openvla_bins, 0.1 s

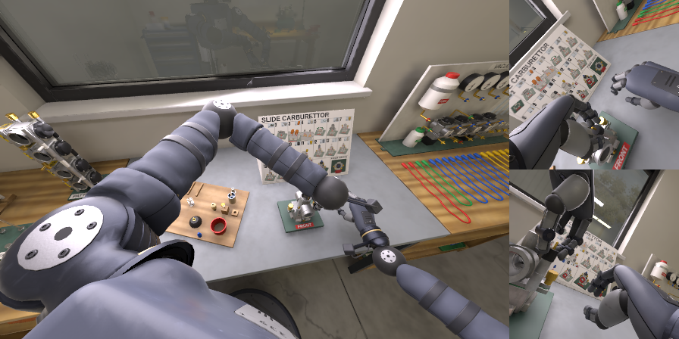R 317 128 638, -16 -5 99, 5 -100 -4, 23, tips 15 28 124, 24 66 125, 6 66 126, -10 40 66, -21 39 60. L 214 113 577, 0 67 74, -35 69 -63, 21, tips 16 -29 124, 23 -64 125, 6 -65 125, -10 -40 66, -21 -40 59. Base. Head 32 48. Camera 632, 0 -67 -74

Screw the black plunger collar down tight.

128 128 128 128 128 128 61 128 128 128 128 128 128 128 128 128 128 128 128 128 128 128 128 128 128 128 126 126 52 127 126 128 128 130 128 128 130 128 128 128 128 128 128 128 128 128 128 128 128
